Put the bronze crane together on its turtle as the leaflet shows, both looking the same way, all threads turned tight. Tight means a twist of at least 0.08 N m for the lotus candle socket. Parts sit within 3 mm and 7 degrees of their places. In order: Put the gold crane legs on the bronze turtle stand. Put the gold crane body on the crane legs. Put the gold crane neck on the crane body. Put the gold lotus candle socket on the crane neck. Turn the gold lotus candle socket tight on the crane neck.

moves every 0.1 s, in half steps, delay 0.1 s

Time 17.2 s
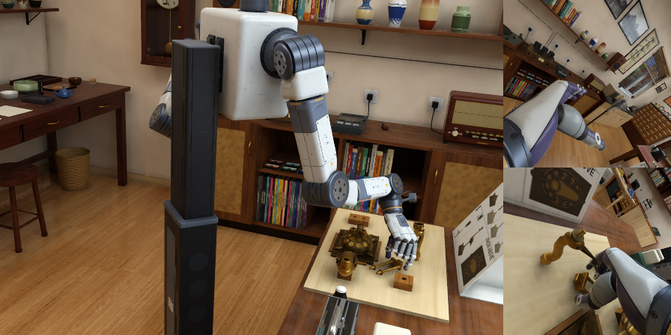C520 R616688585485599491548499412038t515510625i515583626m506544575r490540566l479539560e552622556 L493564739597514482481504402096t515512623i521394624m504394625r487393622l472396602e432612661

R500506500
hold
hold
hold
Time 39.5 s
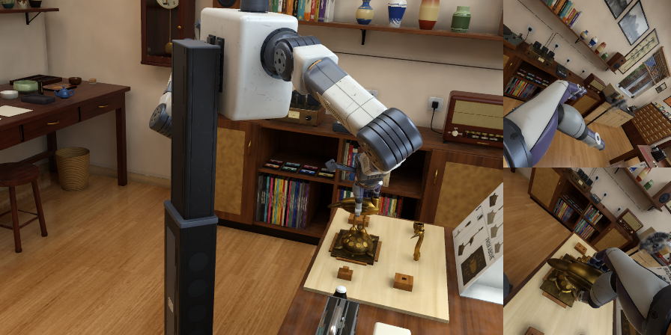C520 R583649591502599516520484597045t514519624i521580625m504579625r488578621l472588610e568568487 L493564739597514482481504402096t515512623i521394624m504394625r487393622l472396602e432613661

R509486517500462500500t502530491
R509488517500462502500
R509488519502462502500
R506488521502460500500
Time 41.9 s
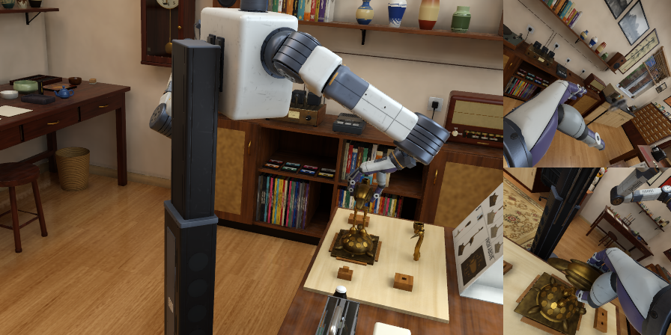C520 R591648610481598503406481528045t516519624i521580625m504579625r488577621l472588610e600579533 L493564739597514482481504402096t515512623i521394624m504394625r487393622l472396602e432612661

hold
hold
hold
hold
R500498500500500498500
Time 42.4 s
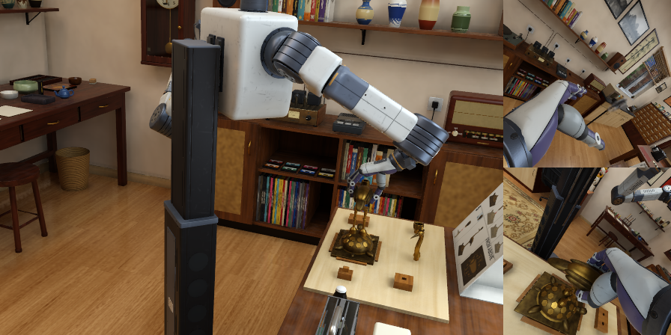C520 R590649610481598503406481527045t516519624i521580625m504579625r488577621l472588610e600580534 L493564739597514482481504402096t515512623i521394624m504394625r487393622l472396602e432612661

R500500500500502496500
R500504500
R500506500
R500508500
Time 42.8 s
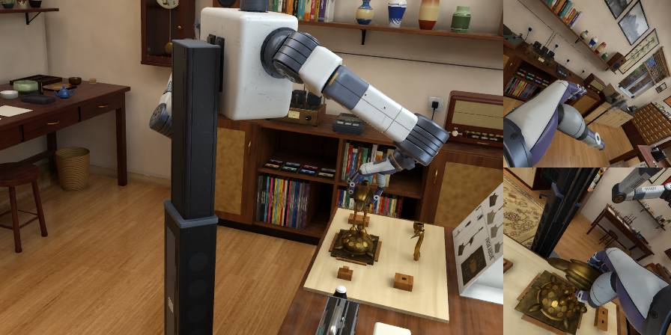C520 R591649610483599503406483528045t516519624i521580625m504579625r488577621l472588610e599580533 L493564739597514482481504402096t515512623i521394624m504394625r487393622l472396602e432612661

R500508500
R500508500
R500508500
R500510500
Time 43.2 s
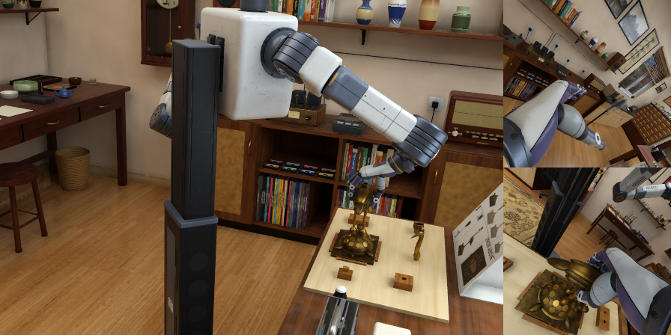C520 R591652610483598503406483528045t516519624i521580625m504579625r488577621l472588610e599581534 L493564739597514482481504402096t515512623i521394624m504394625r487393622l472396602e432612661

R500510500
hold
R500500500
Rt501530491m501491498r500496499
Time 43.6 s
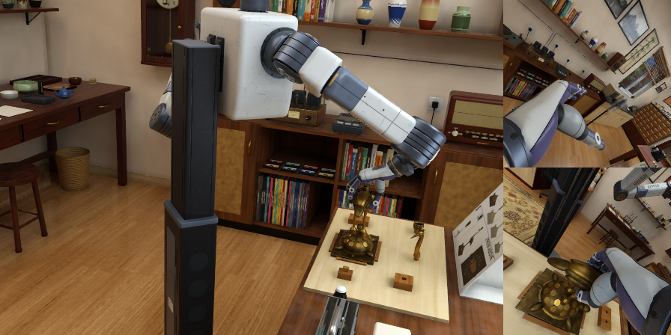C520 R591654610483598503406483528045t516519624i521580625m504579625r488577621l472588610e599582535 L493564739597514482481504402096t515512623i521394624m504394625r487393622l472396602e432612661

hold
R500502500t500527493i499484498r500497500
Rt500512498i500493500m500496500r500499500
R500500500t500499500i500501500m499500500r500501500
Rt500497500i500502500m500503500r500503500l500503499
Rt500496500i500504500m500505500r500505500l500505498
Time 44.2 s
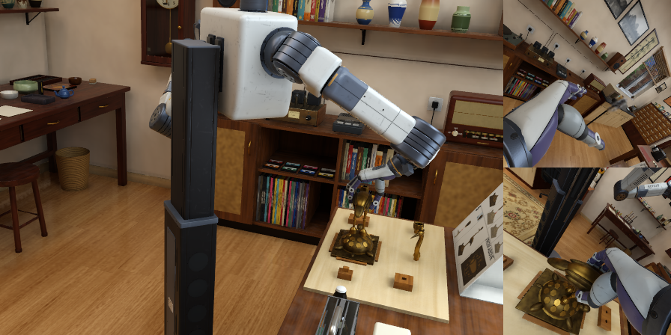C520 R591654610483599503406483528048t516517624i521581626m504580626r487578621l472588610e599582535 L493564739597514482481504402096t515512623i521394624m504394625r487393622l472396602e432612661

Rt500485500i500512500m500513500r501511500l500511495
Rt500476500i500519500m500519500r500518500
Rt500481500i500515500m500514500r500515500l500509496
Ri500506499r500510500l499507497
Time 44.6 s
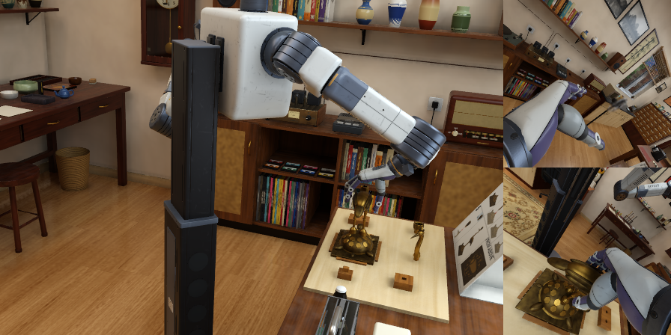C520 R591654610483599503406483528082t516499625i521597626m504595626r488593622l473595607e599582535 L493564739597514482481504402096t515512623i521394624m504394625r487393622l472396602e432612661

Rt499499500r500504500
Rl499502499
R500498500
R500492500
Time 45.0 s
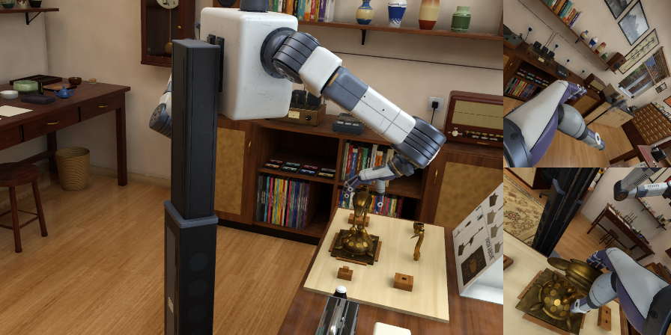C520 R591654610483599503406483528089t515495625i521599625m504599626r487599622l472600605e599582535 L493564739597514482481504402096t515512623i521394624m504394625r487393622l472396602e432612661

R502484500
R504476498
R504466498
R506456498
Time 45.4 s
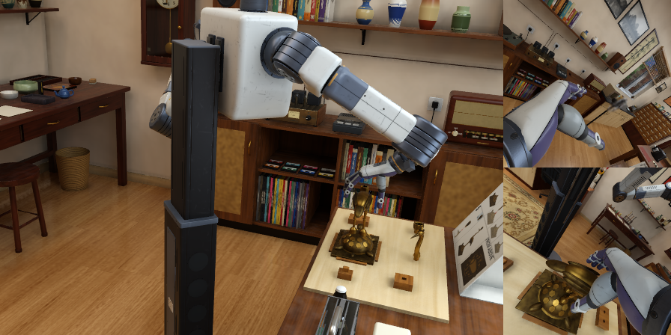C520 R591650610483599503406483528089t515495625i521599625m504599626r487599622l472599605e599581534 L493564739597514482481504402096t515512623i521394624m504394625r487393622l472396602e432612661

R508446501
R508436499e513468489
R508442499
R506458498
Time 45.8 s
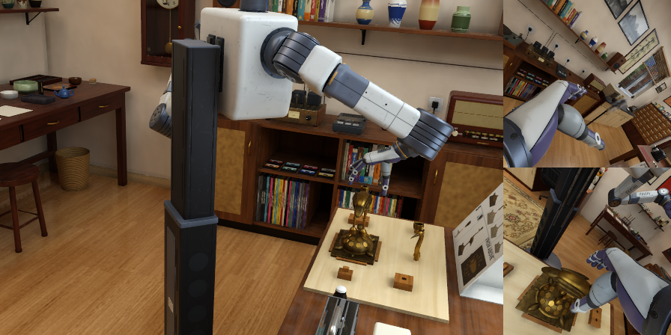C520 R593638610483599503406483528089t515495625i521599625m504599626r487599622l472599605e601576532 L493564739597514482481504402096t515512623i521394624m504394625r487393622l472396602e432612661

R504478500
R500492500
hold
R500500500
hold
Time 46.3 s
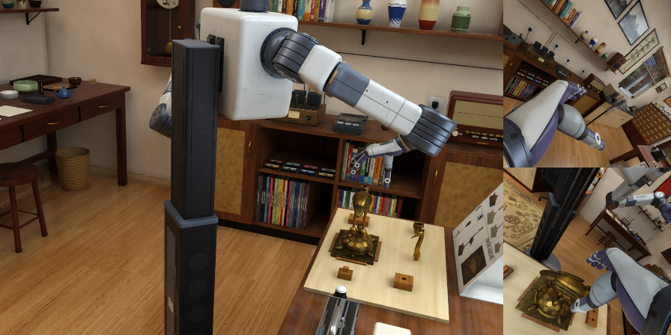C520 R593634610483599503406483528089t515495625i521599625m504599626r487599622l472599605e602573531 L493564739597514482481504402096t515512623i521394624m504394625r487393622l472396602e432612661

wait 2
Rt500499500i501501501m500501500r500497500
Rt500497499i502504500m501503500r500478497l501489504
Rt500495499i502505499m502505500r501447476l505460501
Rt500494499i502505499m502506500r502447456l507441479
Rm501505500r505466453l506453454
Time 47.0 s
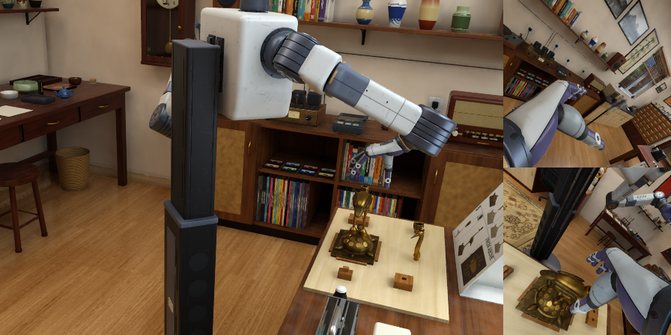C520 R593634610483599503406483528095t515492624i523603625m505601626r485573618l473585609e602573531 L493564739597514482481504402096t515512623i521394624m504394625r487393622l472396602e432612661

Rr503491467l505479457
hold
Rr500500494l501502492
Rl501501496
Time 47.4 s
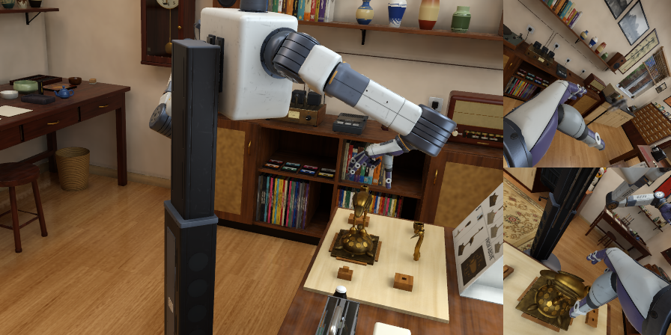C520 R593634610483599503406483528096t515488623i524606624m506606626r490540569l478538564e602573531 L493564739597514482481504402096t515512623i521394624m504394625r487393622l472396602e432612661

R506500498500502498500l501500498
R529496492498512496500l500500499e507478492
R561492483494526494500e511456483
R588486475495538492500e510442473
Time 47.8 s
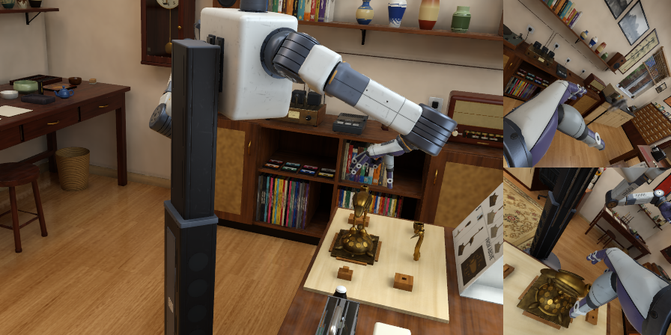C520 R596634609485599503406484531096t515488623i524606624m506606626r490540566l479538560e602572530 L493564739597514482481504402096t515512623i521394624m504394625r487393622l472396602e432612661

R592484471495542492500e506444470
R570486475497532492500e504460478
R535492487498516496500e501480488
R508498497500504498500e500492496
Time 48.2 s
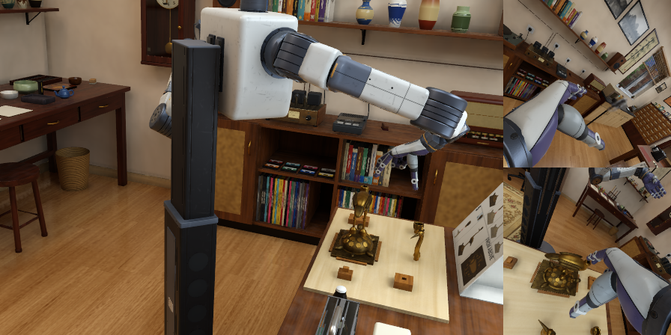C520 R613631604491600503417491555096t515488623i524606624m506606626r490540566l479539560e604561525 L493564739597514482481504402096t515512623i521394624m504394625r487393622l472396602e432612661

hold
hold
R510506497500504498500t500503501i500495501m500497500 L500500500
R521516494500510498500t500511501i500485501m500488499
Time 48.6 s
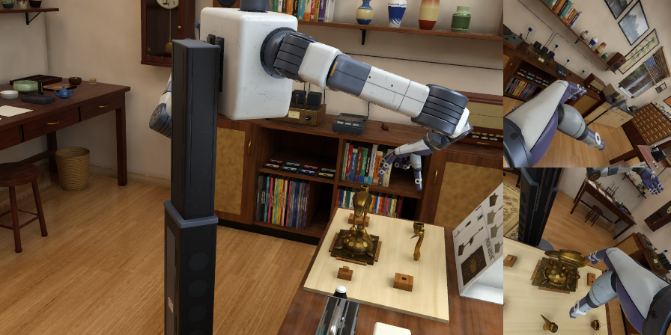C520 R614631604492600503418492557096t515488623i524606624m506606626r490540566l479539560e604560524 L493564739597514482481504402096t515512623i521394624m504394625r487393622l472396602e432612661

R537530489498516496500t500511501i500485501
R549544484496522496500t500513500i500488500m500489500
R555556482496524494500t500511500i500488500m500487500
R555566484496524494500t500512500i500488500m500488500
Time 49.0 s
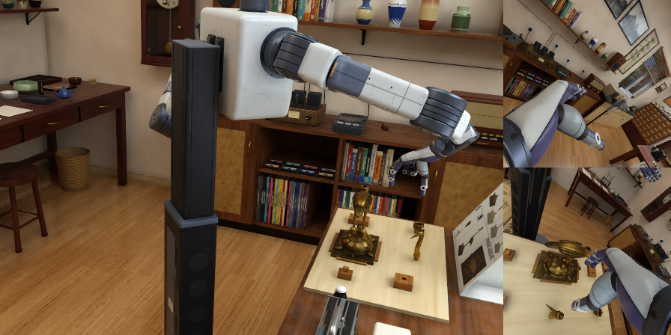C520 R621636601494600502424494565077t515500624i524590625m506594625r490540566l479539560e603562524 L493564739597514482481504402096t515512623i521394624m504394625r487393622l472396602e432612661

R551568486496522494500t500514500i500488500m500488500
R545564485498520494500t500512500i500495500m500489500e499522516
R533550490498514496500t500504500i500495500m501495500
R521532494498510496500t500502500m501495500
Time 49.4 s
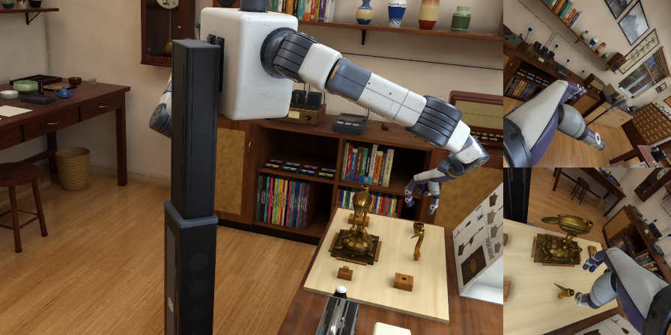C520 R632650598498600501436498577048t515515624i524577625m506579625r490540566l479539560e603568527 L493564739597514482481504402096t515512623i521394624m504394625r487393622l472396602e432612661

R510516497t500499500i500499500m501500500
Rt501508499i500496499m500496499r500500498l500501499
Rt500503500i500499500m500499500r500500499
Rt501508499i500496499m499496499r500500499
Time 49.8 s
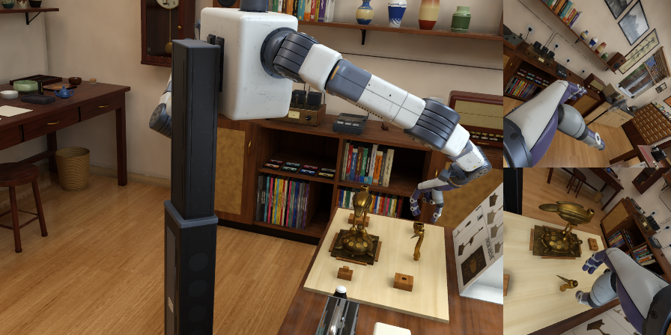C520 R635655597500600500439500579042t515518624i524574625m507576625r490540566l479539560e603569529 L493564739597514482481504402096t515512623i521394624m504394625r487393622l472396602e432612661

R500502500t500498501i500502501m500500501r500500501
R500508500t500498500i500502500l500499501
R498518500
R498532500
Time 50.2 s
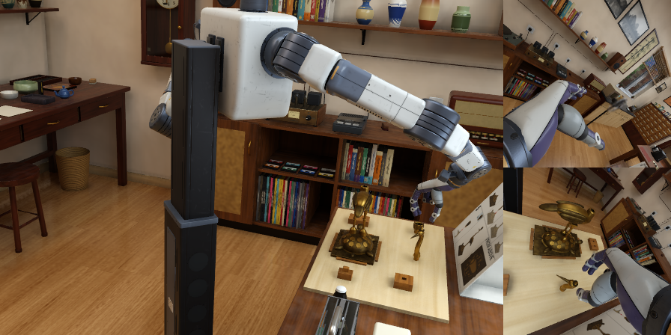C520 R635655597500600500439500579038t515521624i524574625m506574625r490540566l478539559e602570529 L493564739597514482481504402096t515512623i521394624m504394625r487393622l472396602e432612661

R498544500
R498546500
R498540500
R498532500
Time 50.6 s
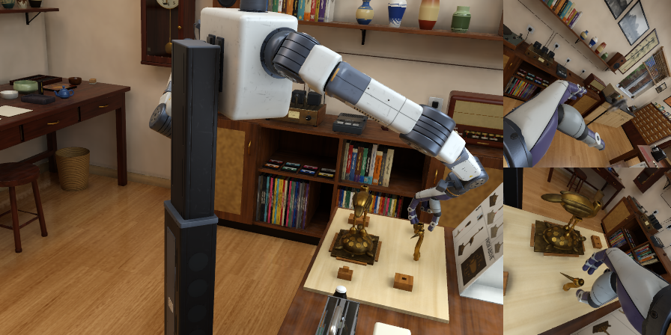C520 R635663597500600500439500579040t515519624i524575625m507574626r490540566l478539560e602574532 L493564739597514482481504402096t515512623i521394624m504394625r487393622l472396602e432612661

R498526500
R500518500
R502512500
hold
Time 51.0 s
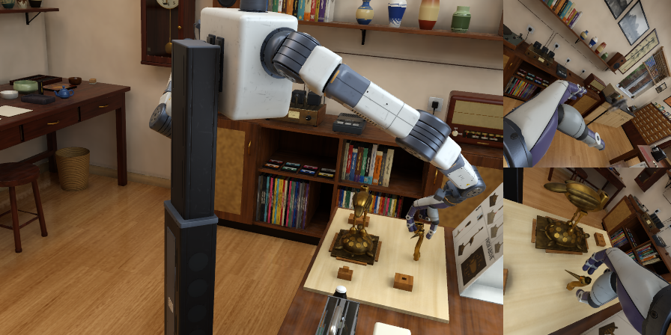C520 R634669597500600500439500579040t515519624i524575625m507574626r490540566l478539560e601578535 L493564739597514482481504402096t515512623i521394624m504394625r487393622l472396602e432612661

hold
hold
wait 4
Rt500505500i500496500m500494500
hold
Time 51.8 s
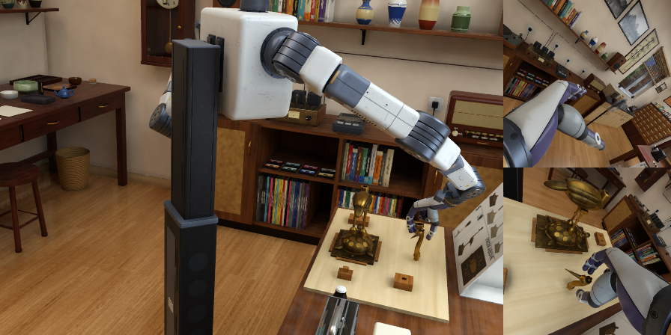C520 R635670597500600500439500579040t515519624i524574625m507574626r490540566l478539560e601578535 L493564739597514482481504402096t515512623i521394624m504394625r487393622l472396602e432612661

Ri500496500
Rt500504500i500496500m500494499
Ri500496500m500494500
Rt500503500i500496500
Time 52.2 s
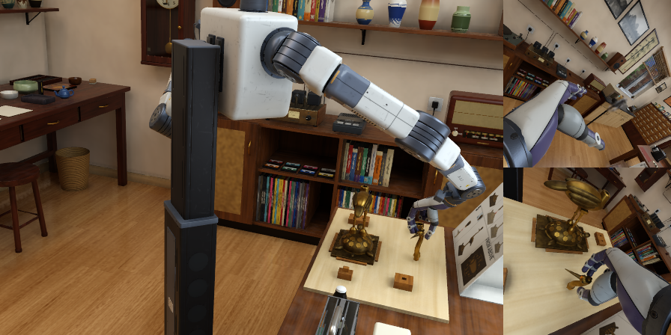C520 R635670597500600500439500579028t515525624i524569625m507566625r490540566l478539560e601578535 L493564739597514482481504402096t515512623i521394624m504394625r487393622l472396602e432612661

Rt500504500i500496500m500495500
Ri500496500m500495500
Rt500504500i500496500m500495500
Rt500504500i500496500m500495500
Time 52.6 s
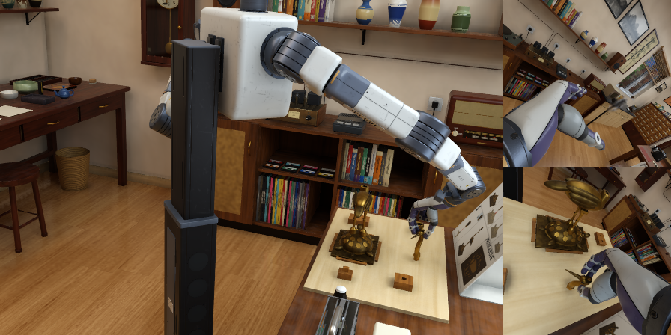C520 R635670597500600500439500579018t515529624i524564625m507560625r490540566l478539560e601578535 L493564739597514482481504402096t515512623i521394624m504394625r487393622l472396602e432612661

Rt500504500i500496500m500494500
Rt499499500i500496500m500499499
Ri500496500
Ri500495500
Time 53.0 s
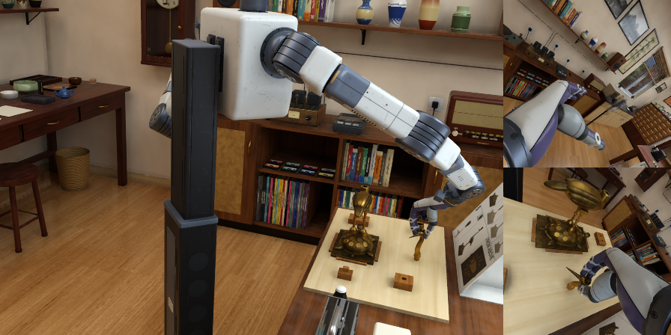C520 R635670597500600500439500579014t515529625i524559625m507557626r490540566l478539560e601578535 L493564739597514482481504402096t515512623i521394624m504394625r487393622l472396602e432612661

Ri500495500
Rt500503500i500499500
Rt501510498i499498499m499497499r500500499l501501499
Rt502515496i499496498m499495498r500500497l501501497
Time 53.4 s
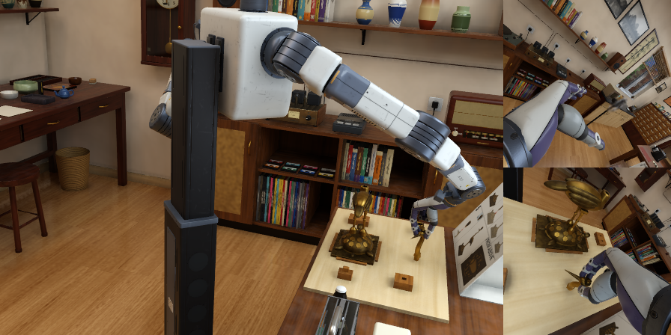C520 R635670597500600500439500579014t515528625i524557626m507557625r490540566l478539560e601578535 L493564739597514482481504402096t515512623i521394624m504394625r487393622l472396602e432612661

R500498498t501511497
R500492500t501511497i499494497m500495498r500500497l501500497
R500478500i498493497r500500497l501500498e505482488
R500462502t501512497r500500497l501500498e505472480
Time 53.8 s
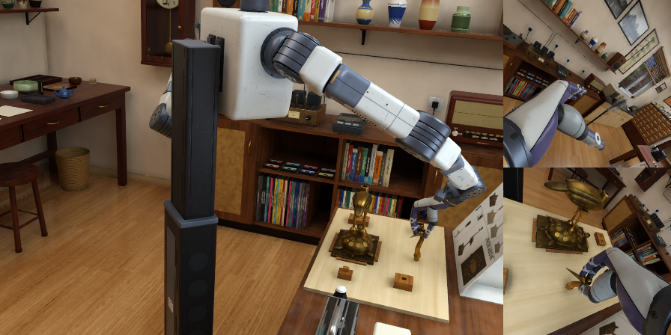C520 R635669597500600500439500579011t515531624i524557625m506557625r490540563l479539557e601578535 L493564739597514482481504402096t515512623i521394624m504394625r487393622l472396602e432612661

R500456500m500494498r500500497l500500498e506472478
R500458500t501514496i499493498r500500497l500500498
R500470500t502515495i499492497m499493497l500500498
Rt502516495i499491497r500501497l500501498
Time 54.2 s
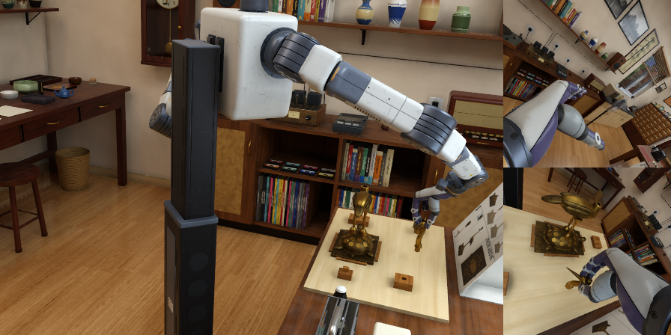C520 R635660597500600500439500579011t515531624i524558625m507557625r490540559l479540554e602573531 L493564739597514482481504402096t515512623i521394624m504394625r487393622l472396602e432612661

R500496500i498491497m499493496l500501498
hold
hold
Rr499501499l500501499
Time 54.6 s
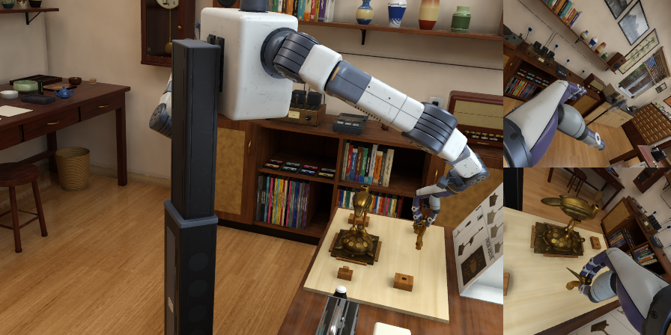C520 R635660597500600500439500579010t515532624i524557625m506556625r490541557l479541552e602572530 L493564739597514482481504402096t515512623i521394624m504394625r487393622l472396602e432612661

R500498502500502500500
R498490502500506500500
R494476504500512500500t501515495r500502499
R487458507500522500500
R481446511500530500500
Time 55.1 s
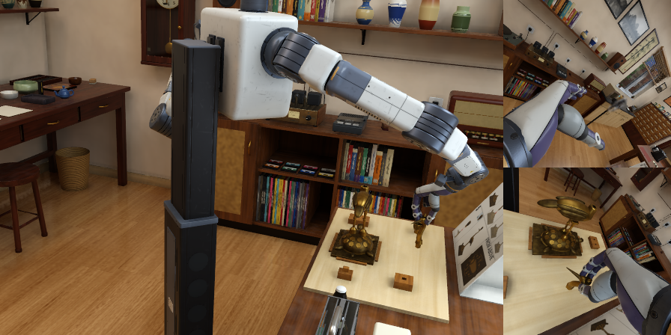C520 R634657597500600500443500582010t515532624i524557625m506556625r490542556l478542551e602571528 L493564739597514482481504402096t515512623i521394624m504394625r487393622l472396602e432612661

R477438512500536500500
R477436512500538500500e492452451
R477436514500538500500
R477438514500538500500
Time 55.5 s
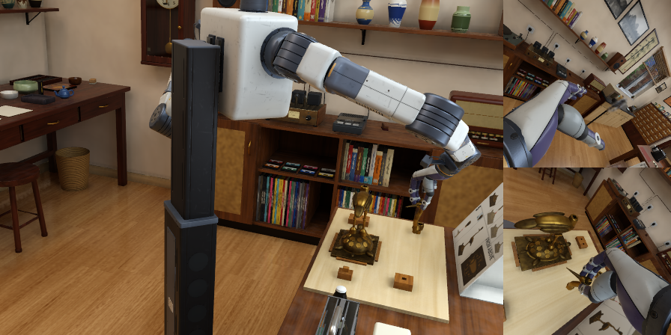C520 R630646599500600500464500593010t515531624i524557625m506556624r490543556l478542551e600563518 L493564739597514482481504402096t515512623i521394624m504394625r487393622l472396602e432612661

R477440514502538502500
R477444512502538502500
R477446514500538502500
R477448514500538500500
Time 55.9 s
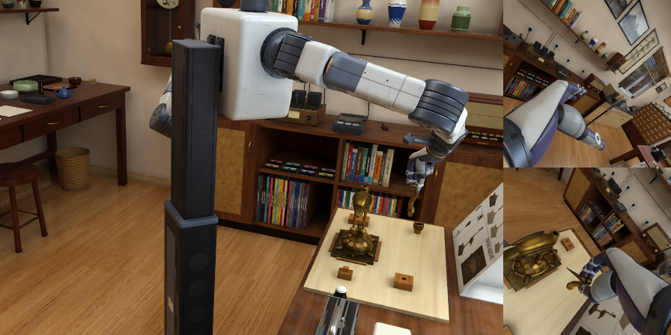C520 R625633602500600500491500600010t515531624i524557625m506556624r490543556l478542551e597555510 L493564739597514482481504402096t515512623i521394624m504394625r487393622l472396602e432612661

R479450514500540500500
R479454514500540502500
R479458514500540502500
R477460514498540500500
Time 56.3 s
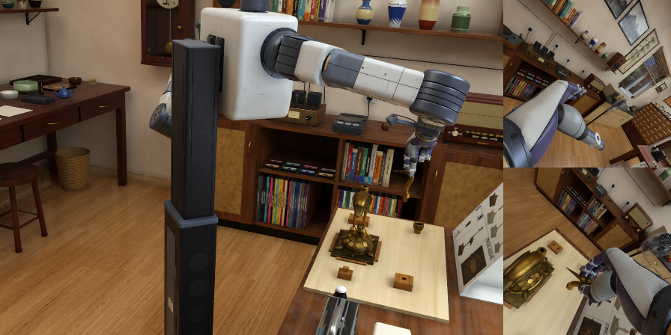C520 R621623605499600500519500598010t515531624i524557625m506556624r490543556l478542551e596550507 L493564739597514482481504402096t515512623i521394624m504394625r487393622l472396602e432612661

R477464514498538500500
R479468514500538502500
R477470514500540502500e509494513
R477474514500540500500t500515495e513496519
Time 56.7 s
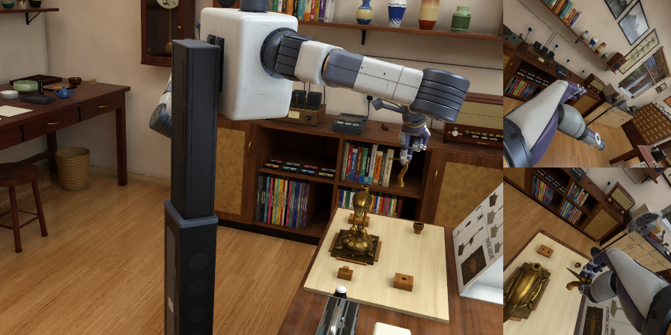C520 R616615608499600500545501589010t515531624i524557625m506556624r490543556l478542551e595549506 L493564739597514482481504402096t515512623i521394624m504394625r487393622l472396602e432612661

R479478514498538500500e516504525
R477482514498538500500
R477484514500540500500
R477488514500538500500
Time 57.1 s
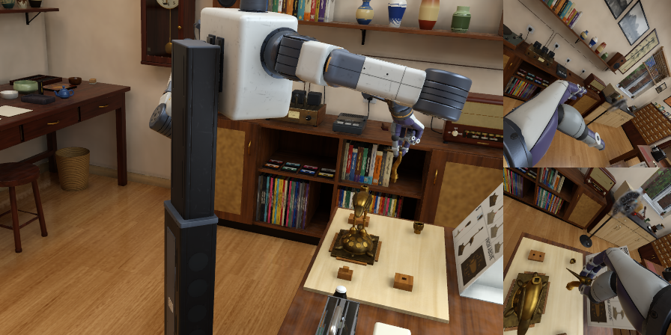C520 R611611611499600499568501573010t514531624i523557625m506556624r490543556l478542551e599549511 L493564739597514482481504402096t515512623i521394624m504394625r487393622l472396602e432612661

R479490514498538502500
R477492514498538502500
R477496514498538500500
R477500514498538500500e525510562
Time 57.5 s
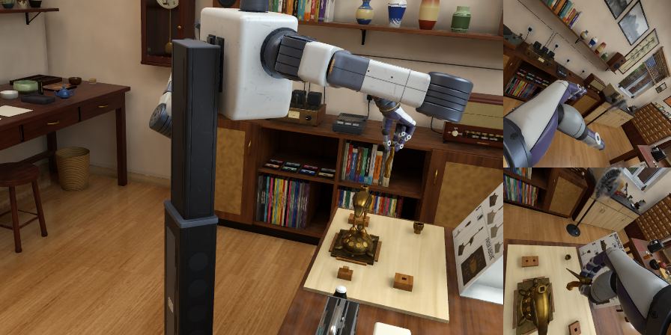C520 R607609614498600499586502551010t514531624i523557625m506556624r490543556l478542551e603552520 L493564739597514482481504402096t515512623i521394624m504394625r487393622l472396602e432612661

R477504514498538500500
R477504514498538500500
R477506514498538500500
R479510514498540500500
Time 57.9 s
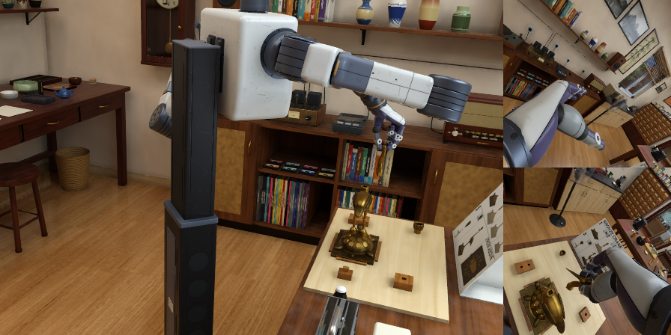C520 R602609617498600499597502526010t514531624i523557625m506556624r490543556l478542551e608555533 L493564739597514482481504402096t515512623i521394624m504394625r487393622l472396602e432613661

R477512514498538500500e509520571
R477514514498538500500e511500571
R479516512498534500500e509490565
R483520511498530500500e506492557
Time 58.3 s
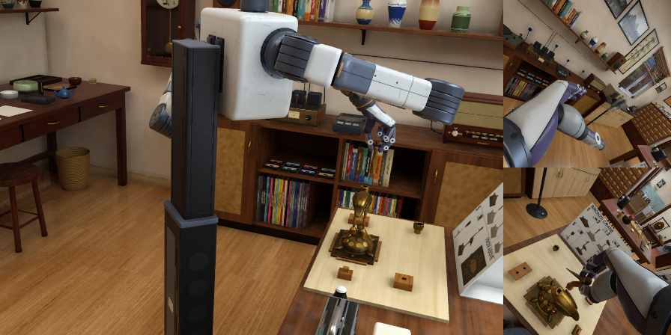C520 R597612620498600499600502498010t514531624i523557625m506556624r490543556l478542551e610559547 L493564739597514482481504402096t515512623i521394624m504394625r487393622l472396602e432612661

R487522507500520500500e501498538
R494524504500512500500e500498524
R498522500e501494512
R500516500e501490508
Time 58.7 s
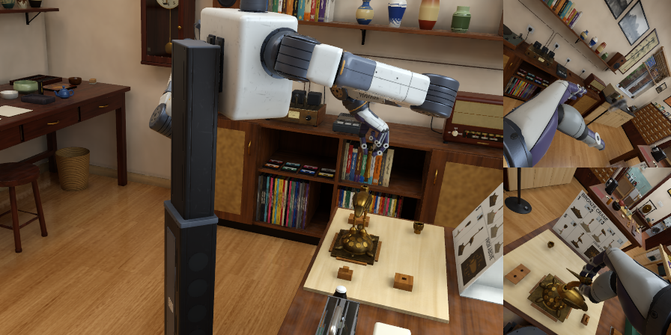C520 R594617622498600499598502482010t514531624i523557625m506556624r490543556l478542551e611558555 L493564739597514482481504402096t515512623i521394624m504394625r487393622l472396602e432612661

Re502492502
hold
hold
hold
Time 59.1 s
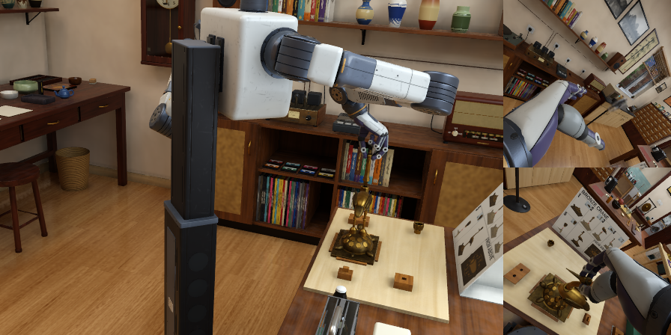C520 R594619622498600499598502481010t514531624i523557625m506556624r490543556l478542551e611557556 L493564739597514482481504402096t515512623i521394624m504394625r487393622l472396602e432612661

R500500500500502500500
R500500500500504500500e499496508
R498502500498506498500e501490516
R498506502498506498500e503488516
